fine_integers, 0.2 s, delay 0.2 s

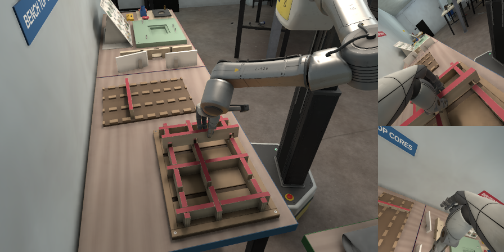R 596 -110 1357, 0 0 -100, 100 0 0, 104, tips 9 -10 133, 25 112 135, 7 113 135, -11 113 131. L 406 443 936, 3 1 -100, -22 98 1, 10, tips 16 -37 134, 25 -63 135, 6 -62 135, -11 -61 131. Base. Camera 428 1145 1526, 5 -78 -63, -100 -6 -1
59627,-10955,135671,-22212,-22213,42,10370,876,-996,13308,2489,11224,13492,652,11268,13535,-1137,11307,13135,40591,44341,93630,-3389,30925,152,953,1626,-3662,13412,2493,-6258,13506,644,-6213,13489,-1108,-6128,13121,0,0,0

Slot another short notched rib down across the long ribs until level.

59683,-10954,135634,-22201,-22203,27,10370,877,-993,13308,2491,11221,13493,655,11266,13535,-1140,11305,13136,40563,44511,91861,-3392,30915,184,0,1627,-5764,12706,2300,-5070,13028,581,-5636,13304,-1080,-5741,12946,14,-9,0
